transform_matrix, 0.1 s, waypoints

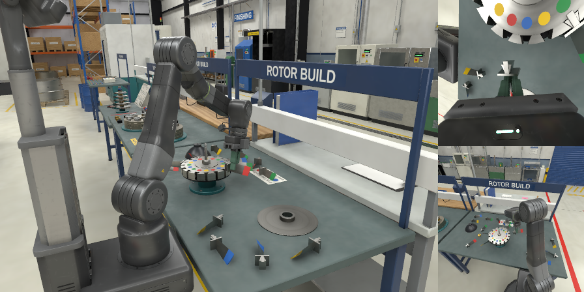R 452 208 146, -21 -14 -97, 84 48 -25, 5. Base. Camera -38 -854 593, 36 89 -29, 92 -38 -3
matrix: -0.501 0.839 -0.210 0.452 0.865 0.482 -0.141 0.208 -0.018 -0.252 -0.968 0.146; gripper: 0.005
base: 0.000 0.000 0.000

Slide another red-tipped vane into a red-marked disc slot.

matrix: -0.089 0.964 -0.250 0.410 0.996 0.085 -0.027 0.240 -0.005 -0.251 -0.968 0.148; gripper: 0.000
